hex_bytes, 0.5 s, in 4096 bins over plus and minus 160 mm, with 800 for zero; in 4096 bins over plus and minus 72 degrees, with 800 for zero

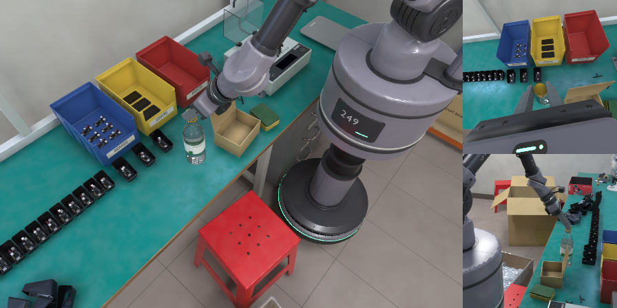R -93 666 594, -51 80 31, 52 0 86, 30. Camera 1644, 2 83 56, 100 -2 0

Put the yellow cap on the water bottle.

7E7801823800800800FFF
